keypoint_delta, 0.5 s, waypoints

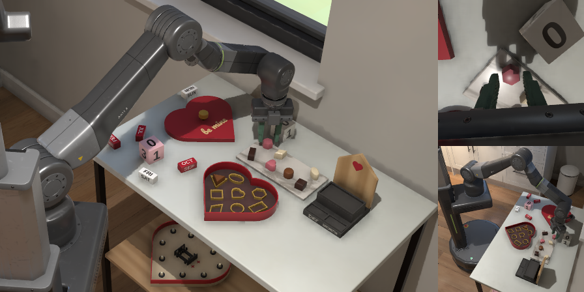R 214 1315 1567, 0 100 0, 100 0 8, 34. Base. Camera 1360, 4 65 76, 100 -6 0

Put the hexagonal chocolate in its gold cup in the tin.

R500512499512500503489500501 B500500500
